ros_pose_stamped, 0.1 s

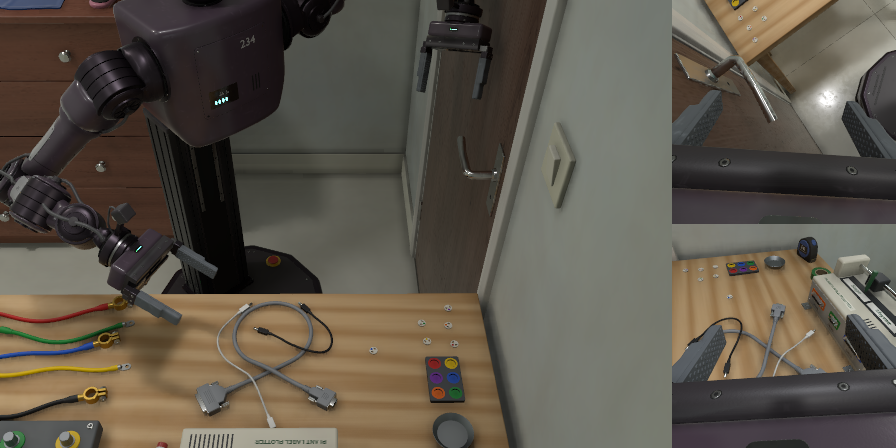R 448 -323 192, 84 40 -36, 48 -86 17, 110. L 451 270 323, 31 -49 -81, -95 -19 -25, 110. Camera 1104 -597 1008, -53 47 -70, 66 75 0
right_pose: {position: {x: 0.4479, y: -0.3230, z: 0.1923}, orientation: {x: -0.783, y: -0.255, z: -0.563, w: 0.076}}
right_gripper: {position: 0.1100}
left_pose: {position: {x: 0.4514, y: 0.2701, z: 0.3226}, orientation: {x: 0.715, y: -0.629, z: 0.293, w: 0.084}}
left_gripper: {position: 0.1100}

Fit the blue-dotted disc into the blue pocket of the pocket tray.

right_pose: {position: {x: 0.4482, y: -0.3237, z: 0.1736}, orientation: {x: -0.783, y: -0.255, z: -0.563, w: 0.076}}
left_pose: {position: {x: 0.4513, y: 0.2700, z: 0.3039}, orientation: {x: 0.715, y: -0.629, z: 0.293, w: 0.084}}
